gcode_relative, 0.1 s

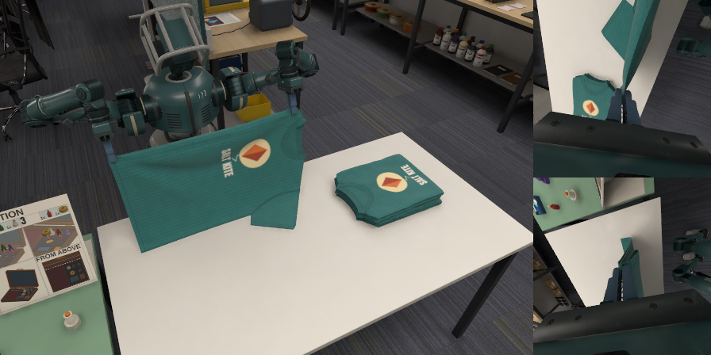R 391 -318 337, 31 0 -95, -95 -1 -31, 4. L 392 315 340, 31 0 -95, -95 1 -31, 4. Base. Camera 1454 -280 1084, -68 31 -66, 42 91 -1

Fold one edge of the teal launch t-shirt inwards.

T1 G91 G1 X-14.0 Y-0.7 Z8.0 A0.3 B-1.2 C0.1 S5.2
T2 G91 G1 X-13.0 Y-0.2 Z6.6 A0.1 B-1.4 C0.0 S5.7
